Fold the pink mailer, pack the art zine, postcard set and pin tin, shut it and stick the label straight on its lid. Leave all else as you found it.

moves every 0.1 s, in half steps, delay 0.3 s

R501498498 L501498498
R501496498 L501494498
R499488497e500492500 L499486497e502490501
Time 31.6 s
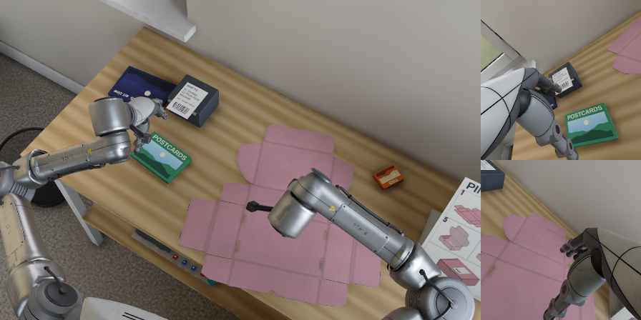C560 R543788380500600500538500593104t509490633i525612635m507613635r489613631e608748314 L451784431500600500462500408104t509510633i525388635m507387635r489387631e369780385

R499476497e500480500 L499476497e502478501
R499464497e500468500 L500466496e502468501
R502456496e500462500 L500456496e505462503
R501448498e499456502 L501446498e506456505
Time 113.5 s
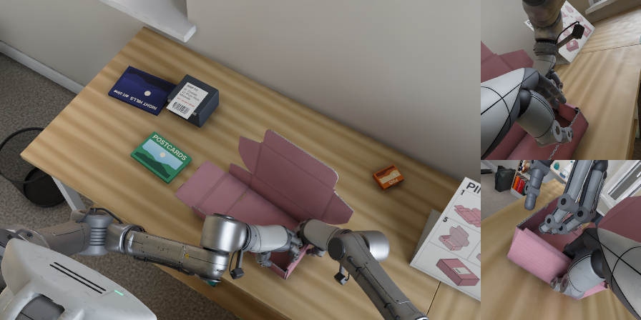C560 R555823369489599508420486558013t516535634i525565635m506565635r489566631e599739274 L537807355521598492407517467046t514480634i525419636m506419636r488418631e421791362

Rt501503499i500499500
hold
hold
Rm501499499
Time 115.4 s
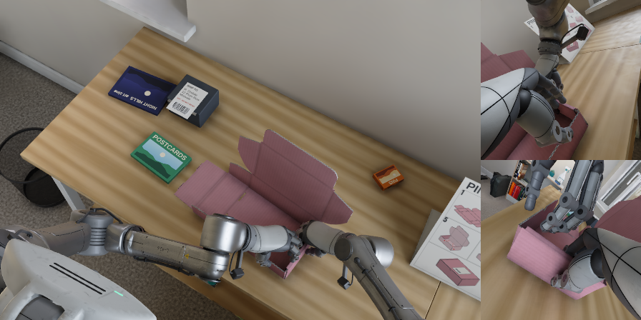C560 R555822369485598511421481558005t516538636i525560637m506560637r489562631e599741273 L537807355521598492407517467046t514480634i525419636m506419636r488418631e421791362

hold
hold
L494504499500502500500
L492510503
L492514503
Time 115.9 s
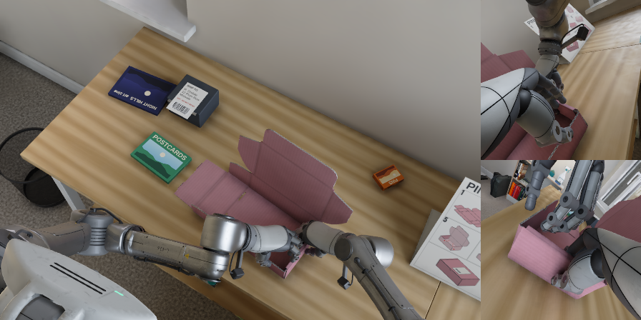C560 R555823369485598511421481558005t517540635i525561637m506561636r489563631e599741273 L537807355521598492407517468046t514480634i525419636m506419636r488418631e421791362

L496516500
L498516499
L498522499i500499500
L498526499
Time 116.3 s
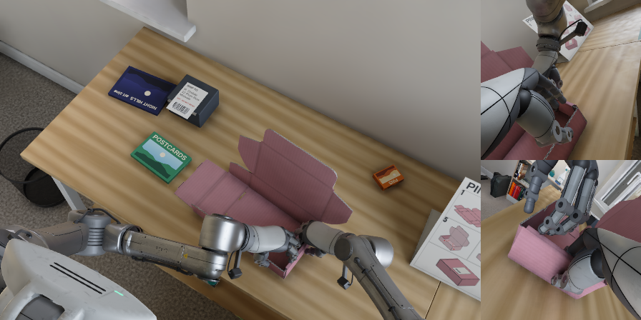C560 R555823369485598511421481558005t517540635i525561637m506561636r489563631e599741273 L536809355521597492407518468045t514480634i525419636m506419636r488418631e419792362

L496530498
Li500498501
hold
L497526501
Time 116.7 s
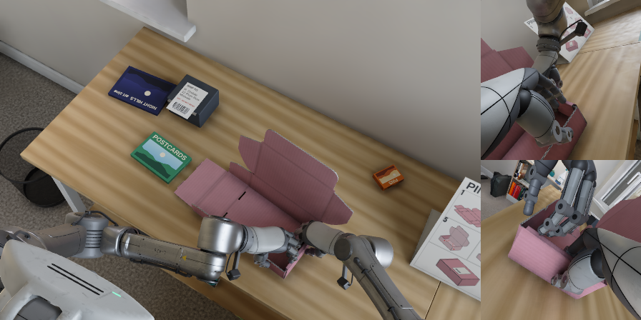C560 R555823369485598511421481558005t517540635i525561637m506561636r489563631e599741273 L536810355524597493407520469046t514480634i525419635m506419636r488418631e417793361

hold
hold
Rt499494500i501508501m500502500r499501500
Rt499491500m500503500r499502500 Li499500502
Rt498488499i501508500m500504500
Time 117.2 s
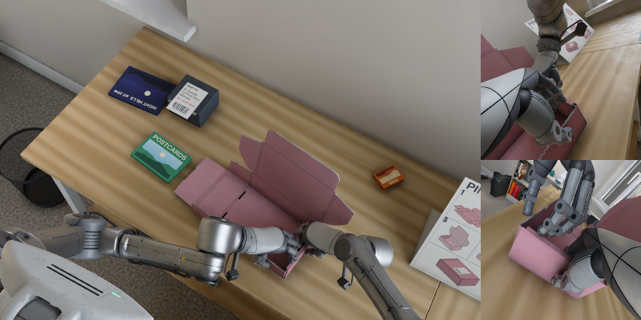C560 R555823369485598511421481558005t517540635i525561637m506561635r489563631e599741273 L536810355525597493407521469046t514480634i525418635m506419636r488418631e417793360

Rt499494499i500500499m500501500r500500501 L497526501500500509500
Rt500503500i499495498m500499500r500499500 L499526502
Rt501507500
hold
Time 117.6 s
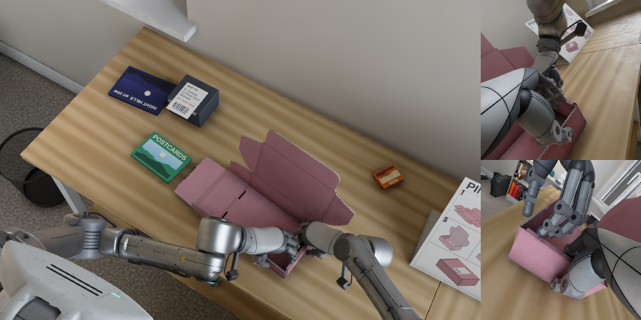C560 R555823369485598511421481558021t515530634i526568637m506565635r488564631e599741273 L536810355525597493407521469046t514480634i525418636m506419636r488418631e417793360

Rt501504500
Ri500499500 Li498500501
hold
hold
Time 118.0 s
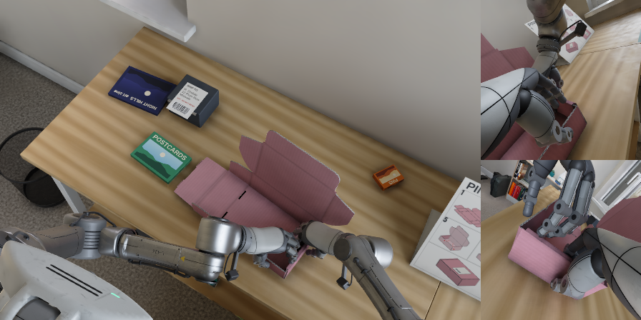C560 R555823369485598511421481558011t516536634i525563635m506563635r488563631e599741273 L536810355525597493407522469046t514480634i525418636m506419636r488418631e417793361

Rt500501500
hold
hold
R500500500 Li500498500
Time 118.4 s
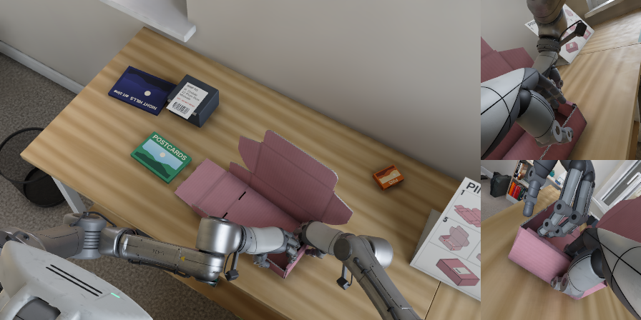C560 R555823369485598511421481558010t516537635i525563635m506563635r488563631e599741273 L536810355525597493407522469045t514480634i524419636m506419636r488418631e417793361

R502502501t500501499
hold
hold
Li500498501
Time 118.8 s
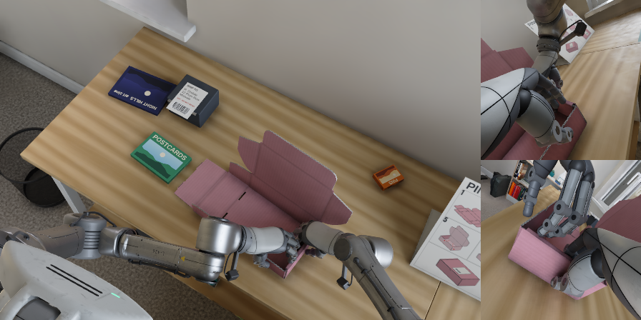C560 R555823369485598511421481558010t516537635i525563635m506563635r488563631e599741273 L536810355525597493407521469046t514480634i524419635m506419636r488418631e417793361

Rt500499501
Rt499496501i500505500m500505500r501505500 L496502500t499504500i500494501m500496499r500496500
Rt499493500i500508500m500508500r501509500 L491466504t499507500i500489501m500492500r500492500e515482528
R496498500493500492500i500508500m500508500e503478520 L477442518494494504500t498510500i500485500m500490500r500489500
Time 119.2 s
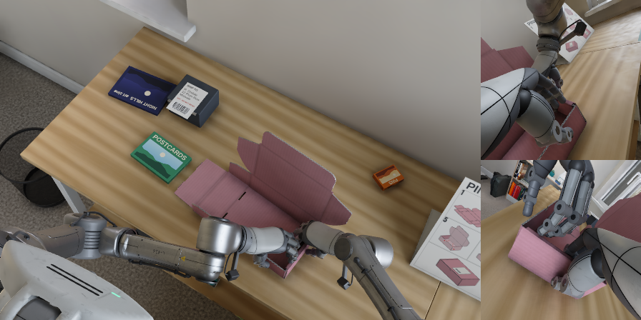C560 R555823369485598511421481558009t516537634i525563635m506563635r488563631e599741273 L536810355524597493407521469046t514480634i525418635m506419636r488418631e417793361

R492494498482500477500 L448446536487484500500t498511500m500489500r500489500
R489478499481500475500t500498500 L411468560477470497500t498511500i500492500m500489500r500489500
R492456498489502483500 L381480583467456494500t498511500i500493500m500489500r500490500
R496432498 L370492595461450489500t498511500i500492500m500489500r500490500
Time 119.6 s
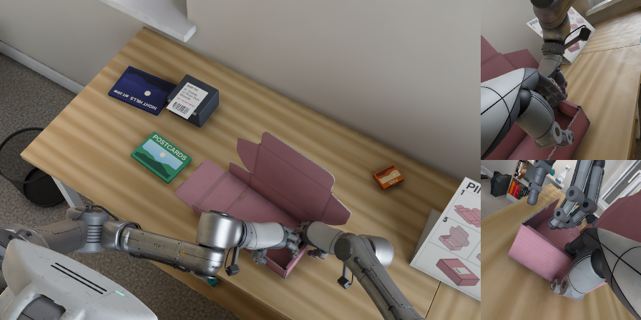C560 R556823369489599507420487559024t515531634i525571635m506571635r489572631e600737277 L533803358522597490408518465065t512488634i525405636m506409635r488408631e414791365

R498412499 L371502598461450484500t499507500
R494424499500504500500 L372516601463450476500
R487462498499514502500 L371534607465446467500
R474492498498532504500 L374546606467444459500
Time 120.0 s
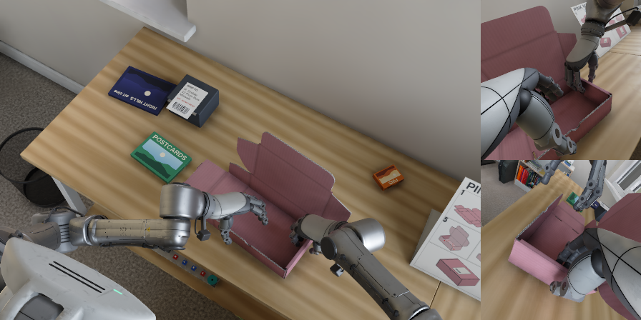C560 R555810368500600500420500560026t515530634i525572635m506572635r489572631e602727278 L505799378537589473429509431094t510504634i525394635m506394635r488394631e389793358

R457502496498552508500 L383550597470448458500
R440502494499568511500 L409542577477458466500
R431502494500578513500 L445528546486472479500
R428502495500586513500 L473514522494484490500
